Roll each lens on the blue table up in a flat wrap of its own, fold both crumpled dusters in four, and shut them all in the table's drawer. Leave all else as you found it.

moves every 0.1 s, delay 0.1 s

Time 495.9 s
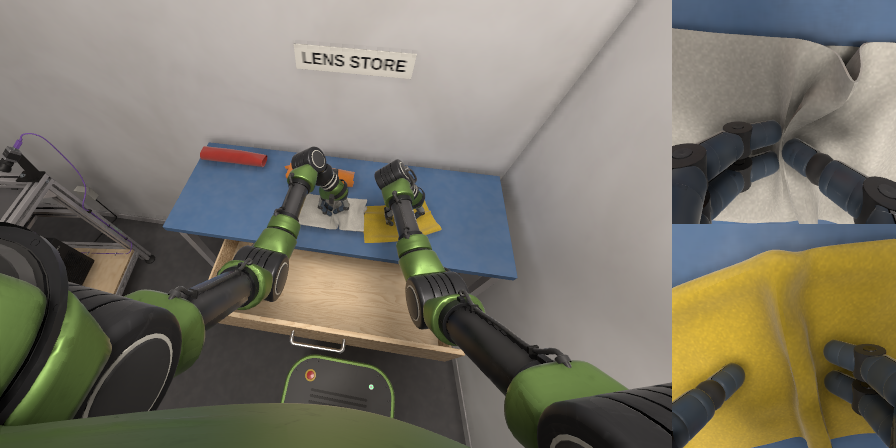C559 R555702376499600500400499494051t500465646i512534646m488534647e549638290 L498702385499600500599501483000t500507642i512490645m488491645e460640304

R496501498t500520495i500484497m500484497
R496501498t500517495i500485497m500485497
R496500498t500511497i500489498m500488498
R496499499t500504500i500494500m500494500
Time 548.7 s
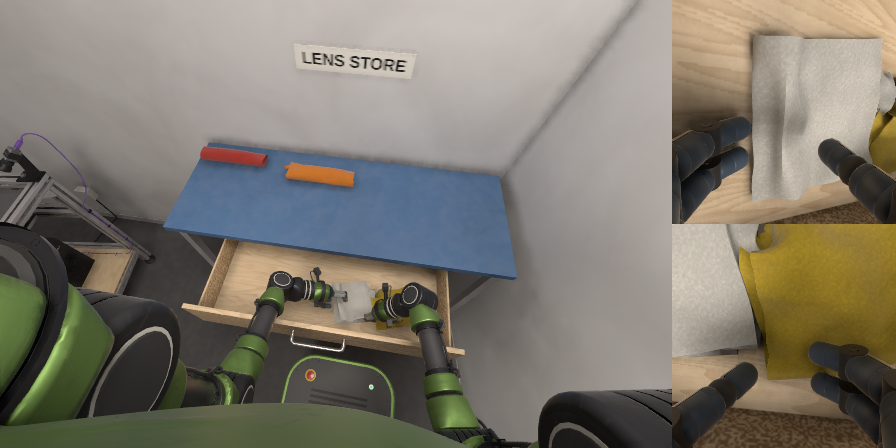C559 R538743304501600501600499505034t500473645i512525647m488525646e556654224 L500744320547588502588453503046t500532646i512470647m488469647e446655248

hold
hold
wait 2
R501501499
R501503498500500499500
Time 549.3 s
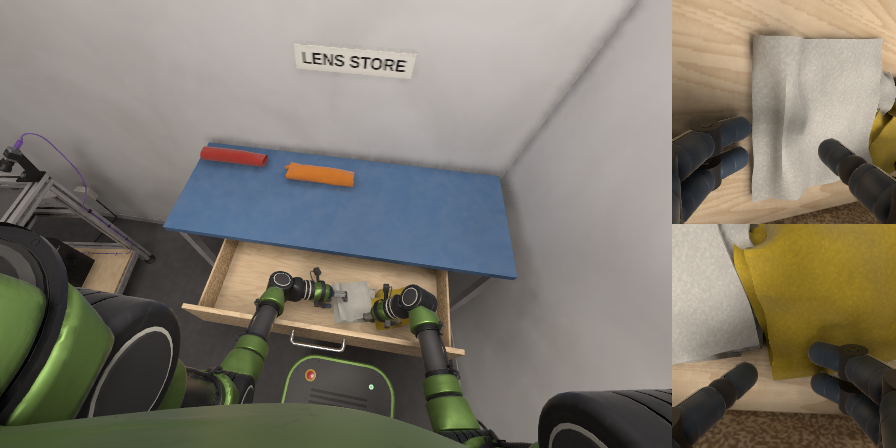C559 R537744304500600500600500500034t500473645i512525647m488525646e556654224 L500744320547588502588453503046t500532646i512470647m488469647e446655248

R502505496500500498500
R502507495500500497500
R502509495500500496500
R501511495500500496500
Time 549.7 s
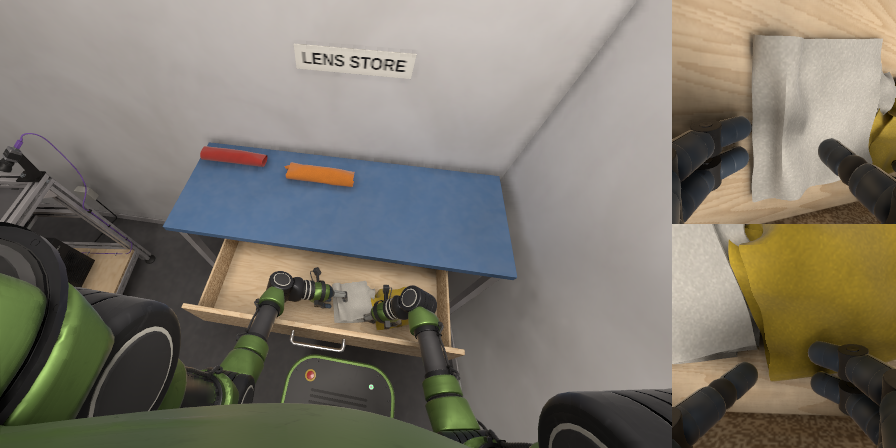C559 R538745303502600500600498500034t500473645i512525647m488525646e556654224 L500744320547588502588453503046t500532646i512470647m488469647e446655248

R501512496
R500512498
R500510499
R500507499
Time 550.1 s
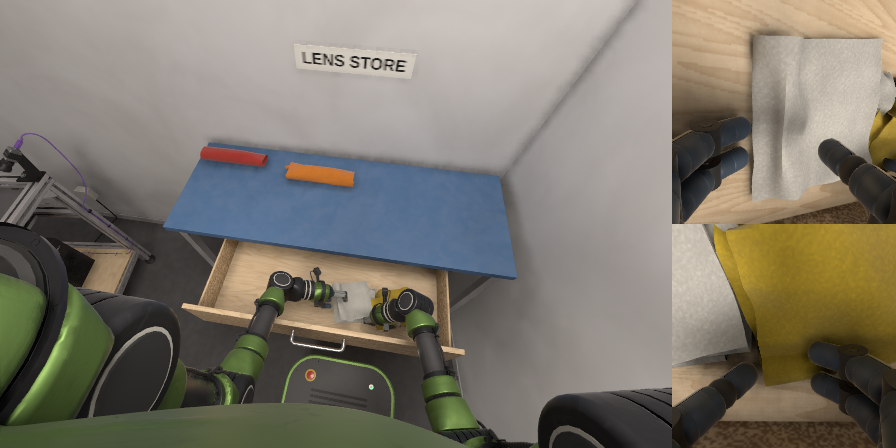C559 R538749302505600500600495500034t500473645i512525647m488525646e557655225 L500744320547588502588453503046t500532646i512470647m488469647e446655248

R500504499
hold
Ri500501500 L500500500
Rt500499501
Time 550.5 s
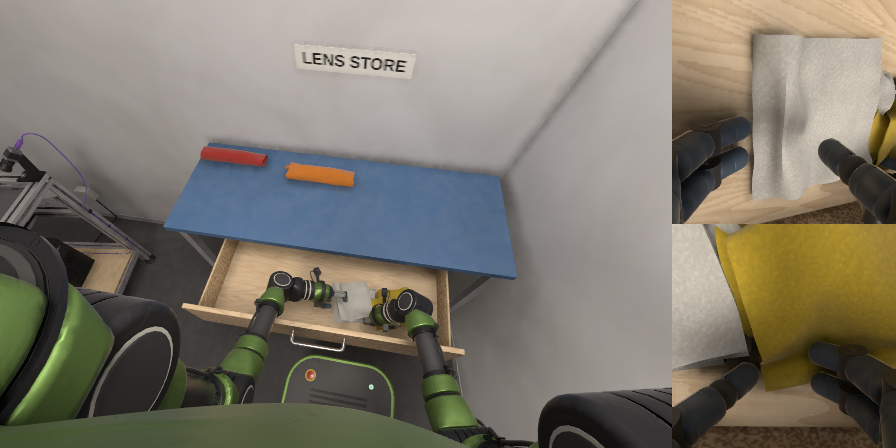C559 R538750302505600500600495500033t500474645i512525647m488525646e557655225 L500744320547588502588453503046t500532646i512470647m488469647e446655248

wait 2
R501503499500500502500
R502502499500500505500t500501501i500498500m500498500
R502502499500500505500t500503499i500496499m500496499
Rt500510497i500491498m500491498
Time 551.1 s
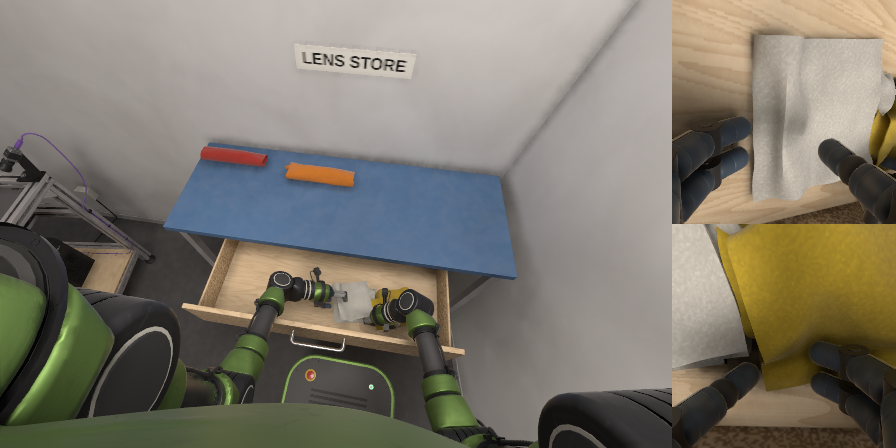C559 R538750302502600500600498500033t500475645i512525646m488524646e556655225 L500744320547588502588453503046t500532646i512470647m488469647e446655248

Rt500516494i500487496m500487496
Rt500509498i500492499m500493499
R500500499t500503500
Rt500498502i500500501m500501501
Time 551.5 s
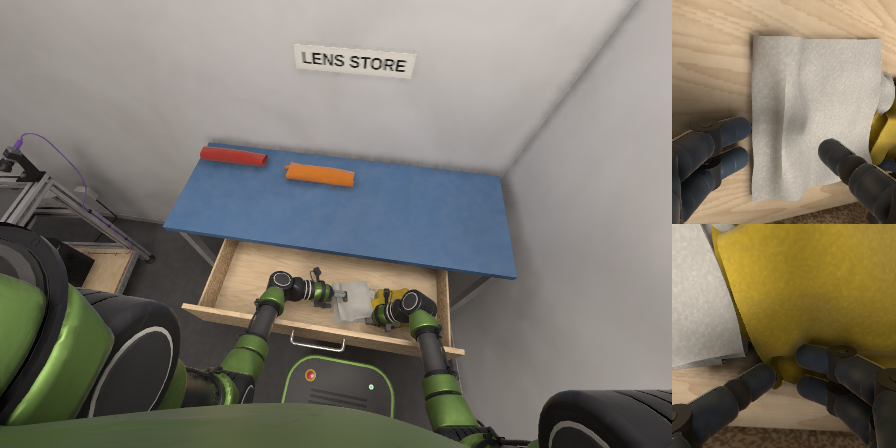C559 R538750302500600500600500500010t500487642i512515644m488514644e556655225 L500744320547588502588453503046t500532646i512470647m488469647e446655248

Rt500497502i500501501m500501501
Rt500496502i500503501m500503501
R501500499t500495502i500503502m500504502
Rt500496502i500504502
Rt500500501i500502501m500501501
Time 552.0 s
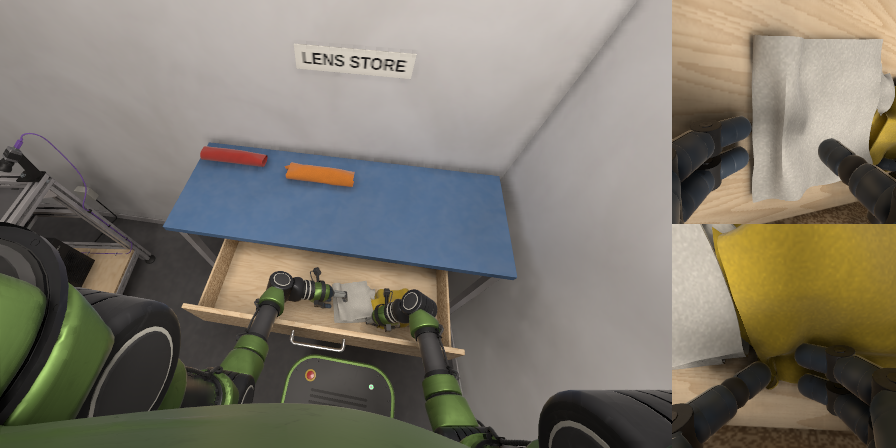C559 R538750302500600500600500500017t500482645i512516645m488516645e556655225 L500744320547588502588453503046t500532646i512470647m488469647e446655248

Rt500508497i500496499m500495499
R501501499t500515494i500491497m500490497
Rm500490497
Rt500512495i500490497m500490496
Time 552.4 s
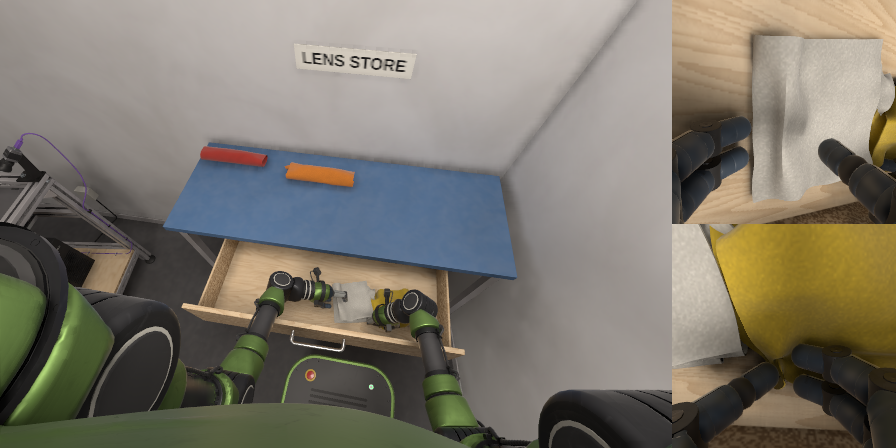C559 R539750302500600500600500500003t500491642i512512644m488511644e556655225 L500744320547588502588453503046t500532646i512470647m488469647e446655248

Rt500506498m500494498
Rt500506498m500495498
Rt500507498i500493498m500494499
R501500499t500508497i500492498m500493498
Rt500509496i500491497
R502500499i500490497m500492497
Rt500510496
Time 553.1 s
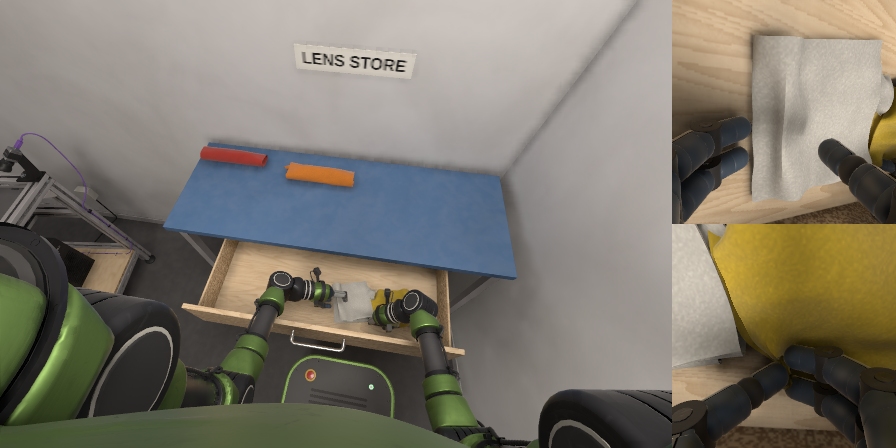C559 R539750302500600500600500500000t500494641i512509644m488507644e556655225 L500744320547588502588453503046t500532646i512470647m488469647e446655248

Rm500492497
Ri500491496
Rt500511495i500490496m500491496
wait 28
R501497500500500502500
R502494501500500504500
R503489503500500507500
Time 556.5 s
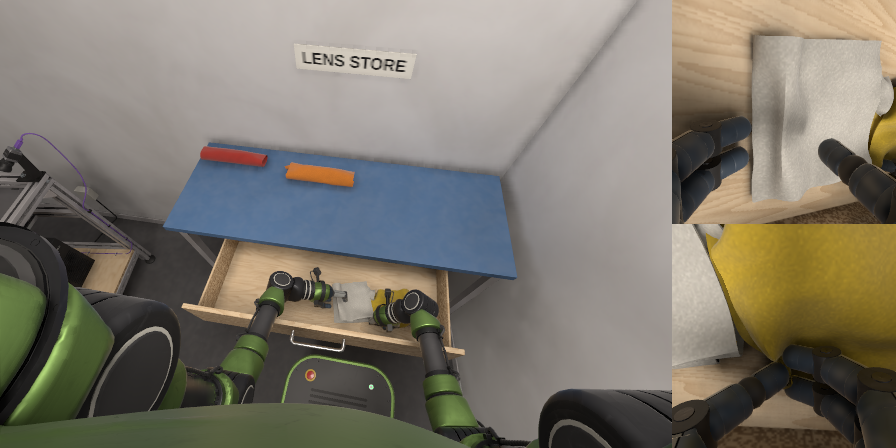C559 R539750302499600500600501500000t500495642i512508645m488507644e556655225 L500744320547588502588453503046t500532646i512470647m488469647e446655248

R503485505500500509500
R504483507500500511500m500491496
R505483508500499513500
R505484509500497514500
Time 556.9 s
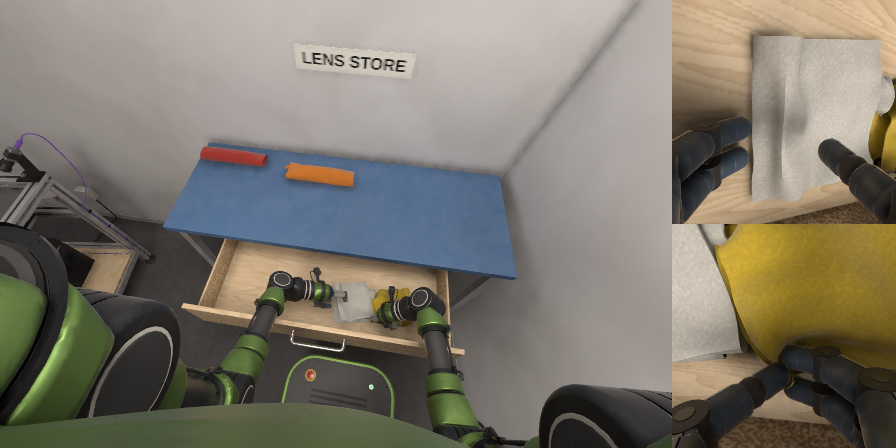C559 R540746303491600500600509500000t500495642i512508645m488506644e555655226 L500744320547588502588453503046t500532646i512470647m488469647e446655248

R505485509499496514500
R506487510499495514500
R507488510499495514500
R507489512499495514500
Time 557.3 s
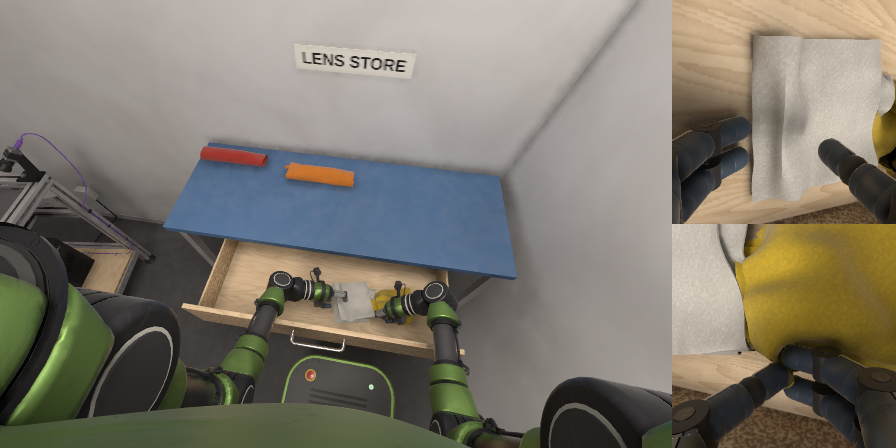C559 R541741306476597499597524503000t500495642i512508645m488506644e555655231 L500744320547588502588453503046t500532646i512470647m488469647e446655248

R507490512499495514500
R506493510499496512500
R505495508500497509500
hold
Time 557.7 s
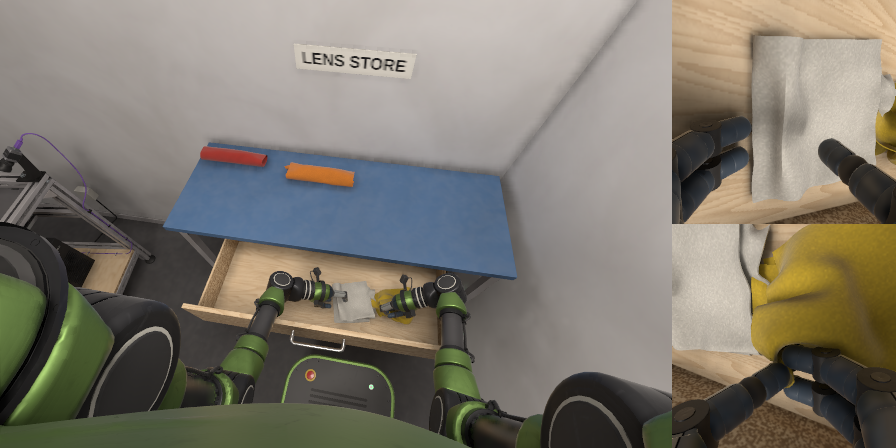C559 R543738310462593497592538508000t500495642i512508645m488506644e557655239 L500744320547588502588453503046t500532646i512470647m488469647e446655248

hold
hold
hold
hold
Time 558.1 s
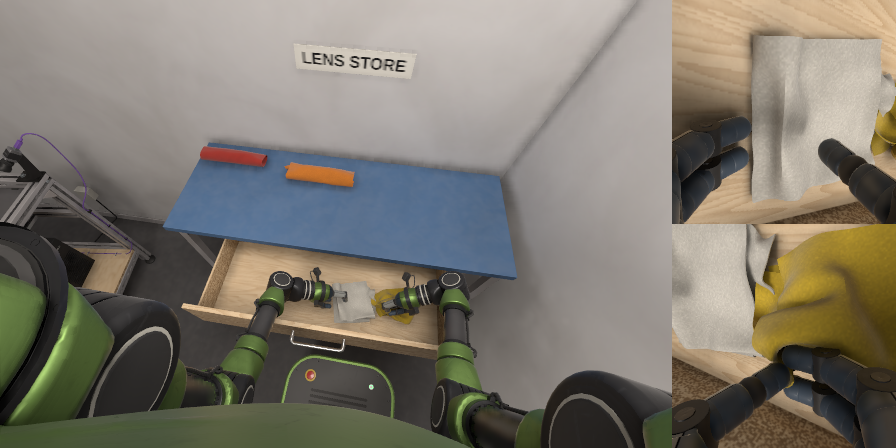C559 R544738311458591496590542509000t500495642i512508645m488506644e558655242 L500744320547588502588453503046t500532646i512470647m488469647e446655248

hold
hold
hold
hold
hold
hold
hold
hold
hold
hold
hold
hold
Ri500490496
hold
hold
Rt500511495
hold
Rm500490496
hold
Ri500489495
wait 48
R502499500500501501500 L502495498500502500500t500497499i500502499m500502499
R504500502500503502500 L506490497500504500500t500493499i500505499m500506499
R508501504500507504500 L512484495500508500500t500495500i500505500m500505500
R511501505500509505500 L518482493500511500500t500496500i500508500m500508500
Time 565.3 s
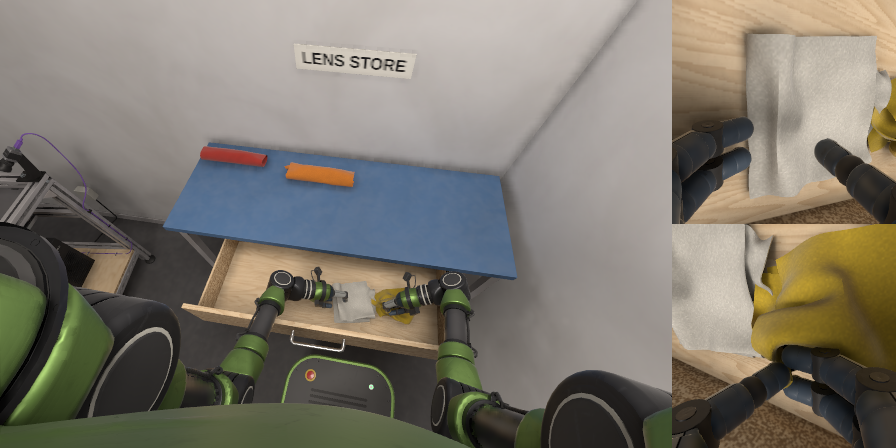C559 R544738311457590497590543507000t500495642i512507645m488506644e558655242 L501743320547588501588453501039t500528645i512472646m488472646e446655248

R513502506500510505500 L524485491499513500500t500496500i500504500m500504500
R512503505500509505500 L528491490498514499500t500495500i500505500m500505500
R511503505500508505500 L531497489497514499500i500504500m500505500
R509504504500507504500 L532500488496514499500t500496500i500504500
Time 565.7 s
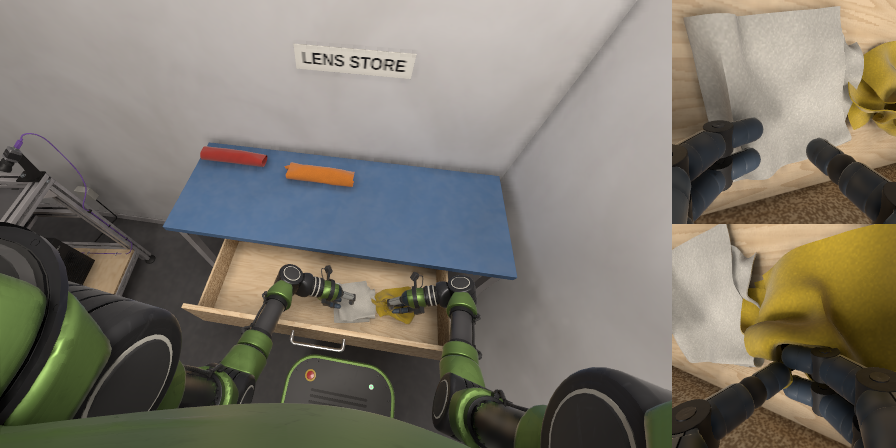C559 R548738313452588501588548498000t500495642i512507645m488506644e559655244 L508739317547588494588453490028t500523645i512478646m488478646e446655249

R508503504500507504500 L532502487496514499500t500496500i500504500m500505500
R507503503500506504500 L532502487496513499500t500495500i500504500m500505500
R506503502501506504500 L533503487497512499500t500496500i500504500m500505500
R506503502501505504500 L533504488497510499500t500496500i500504500m500505500
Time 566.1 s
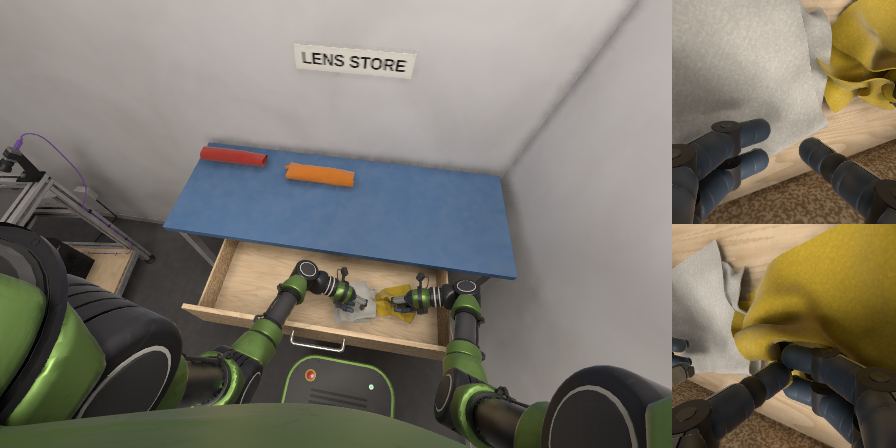C559 R550740315448585504585552492000t500495642i512507645m488506644e561655246 L518739313546587483585452479018t500518645i512483646m488483647e448655256

R505503502501505503500 L533505490498507499500t500496500i500504500m500504500
R505502502500504503500 L532506490t500498500i500501500m500501500
R503502501 L532508491t500492497i500506498m500506498
R503502501500502502500 L531509491t500498500i500501500m500501500
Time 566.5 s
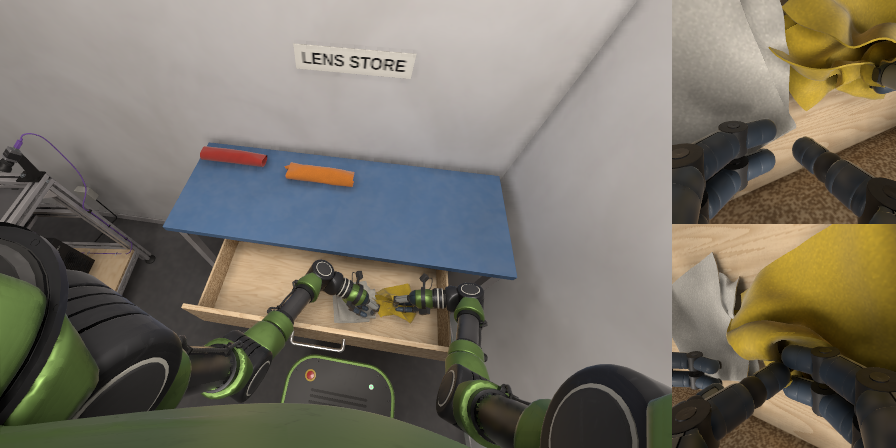C559 R552741315445583508582555488000t500495642i512507645m488506644e562654247 L528741310545587478583451474010t500514645i512486646m488487646e452655263

R502501500501502502500 L526509493t500495498i500504499m500505499
R501501500 L520507495t500501502i500500501m500499501
Lt500497499i500502499m500503499
Lt500502502i500500501m500498501
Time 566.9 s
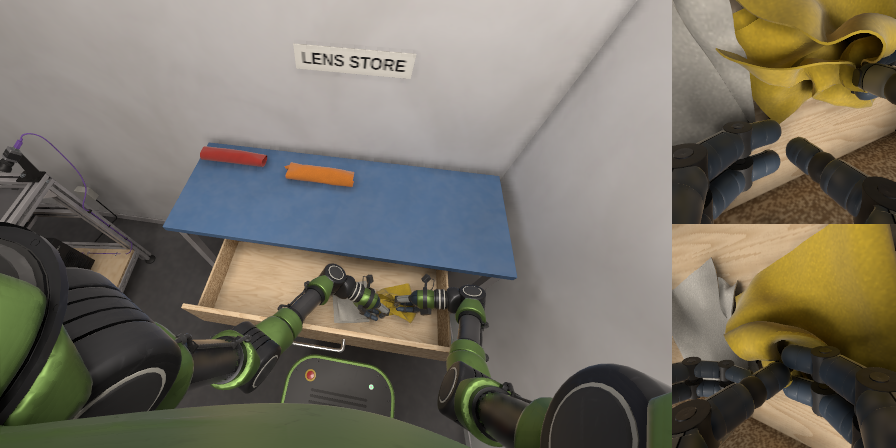C559 R552741316444582509581557487000t500495642i512507645m488506644e563654248 L536744308545587478583451474003t500510645i512489646m488490646e455654267

Lt500502501
L500500499
hold
hold
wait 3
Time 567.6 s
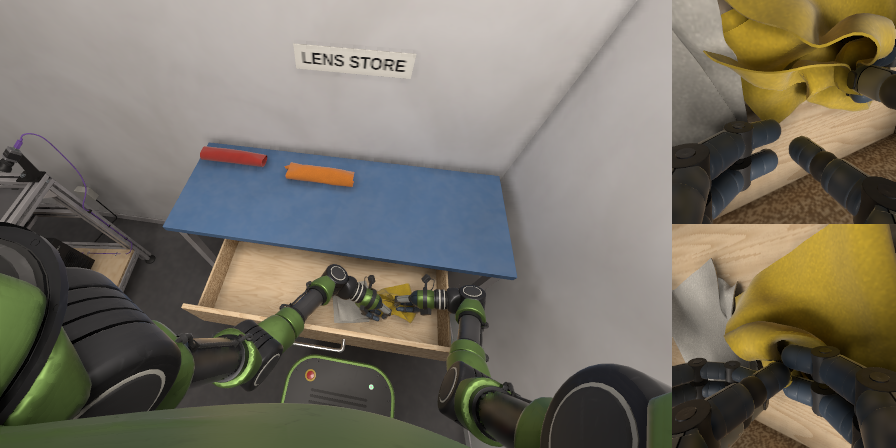C559 R552741316444582510581557487000t500495642i512507645m488506644e563654248 L537744308545587478583451474006t500512646i512489647m488489647e456654268

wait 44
L501500500499500500500
L503501500498500500500
L505503501497500501500
L506506501496500501500
L506507501496500501500
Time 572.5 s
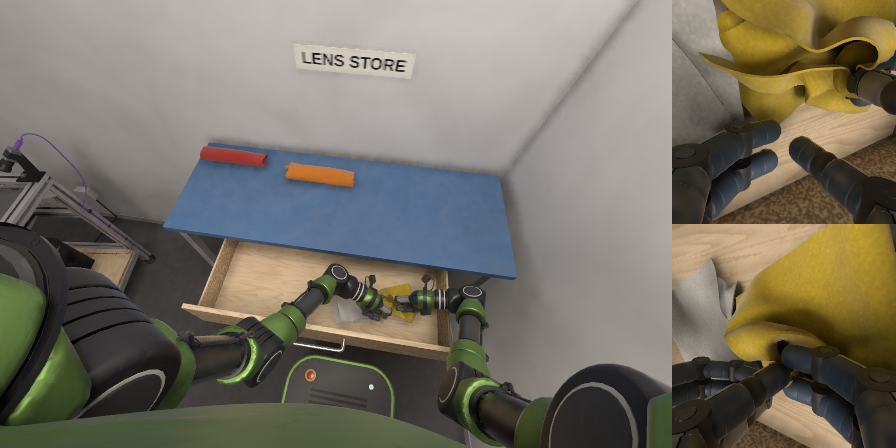C559 R552741316444582510581557487000t500495642i512507645m488506644e563654248 L538745308544586476583450475006t500512646i512489647m488489647e457654269

L505508500
L504507500
L503506499
hold
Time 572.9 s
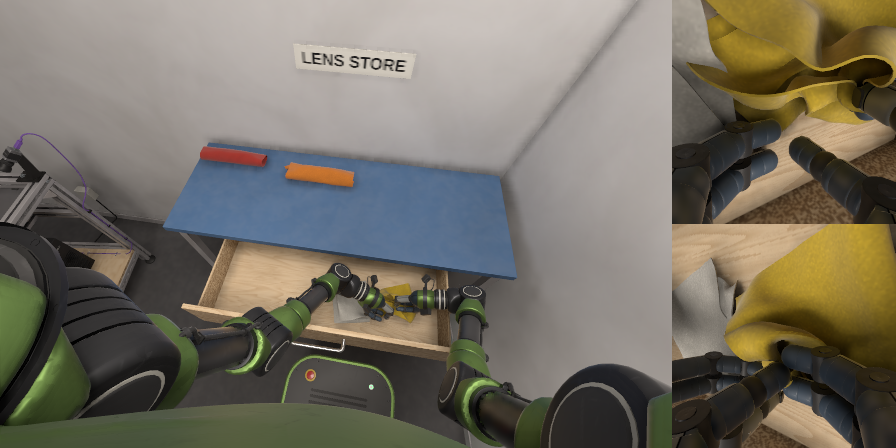C559 R552741316444582510581557487000t500495642i512507645m488506644e563654248 L540747308544586474584450477005t500512646i512490646m488489647e461652274

Li500498501
hold
Li500497501
hold
Li500497501
Li500497501
L499500499
L499501498499500500500i500496501
L498501496
L497501493498500500500
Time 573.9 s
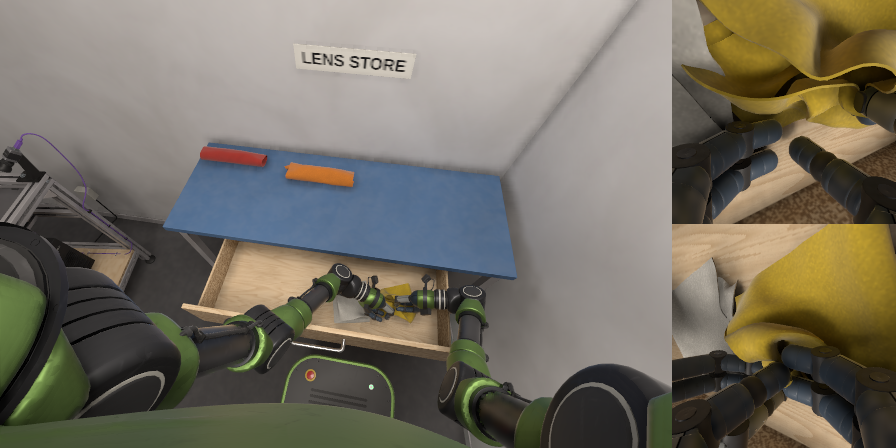C559 R552741316444582510581557487000t500495642i512507645m488506644e563654248 L540748308544586474584450477005t500512646i512490646m488489647e462652275

L496501491498500500500
L496500490497500500500i500495502
Rt500511494 L496500489497500501500
L496500489497500501500
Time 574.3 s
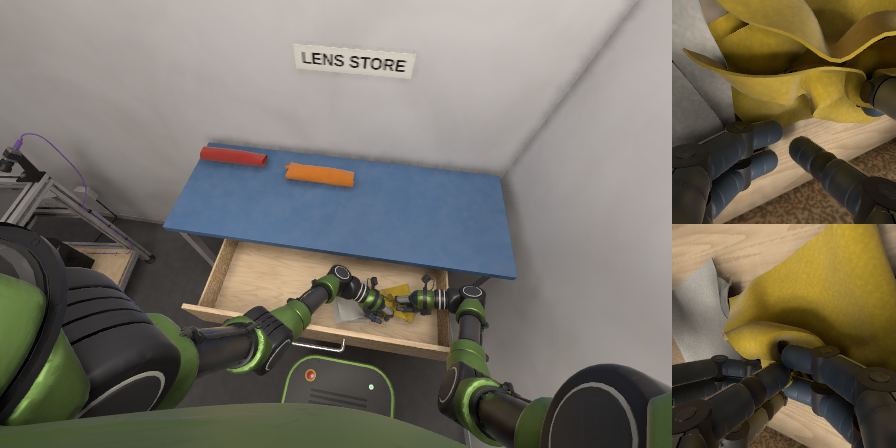C559 R552741316444582510581557487000t500495642i512507645m488506644e563654248 L539748306544585472584450478005t500512646i512491646m488489647e461652274

L496501489497500501500i500494502
L495501490497500500500
L495500490497500500500
L495500490497500500500
